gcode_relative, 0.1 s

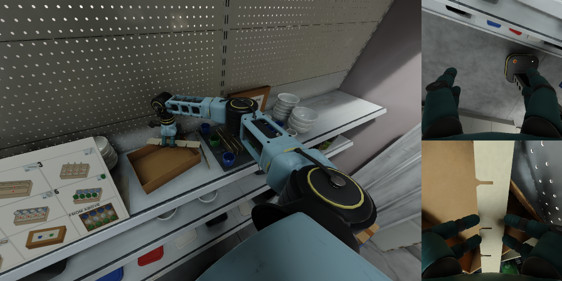R 600 -247 57, 0 0 -100, 69 -72 0, 32, tips 18 -24 109, 19 25 109, -19 24 109, -19 -24 109. L 342 441 124, 0 0 -100, 0 -100 0, 112, tips 19 66 131, 19 -66 131, -19 -66 131, -19 66 131. Base. Head -42 43. Camera 115 -54 544, 54 -49 -69, -67 -74 0

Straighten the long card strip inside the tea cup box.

T1 G91 G1 X0.0 Y-0.5 Z1.3 A0.0 B0.0 C0.0 S34.8
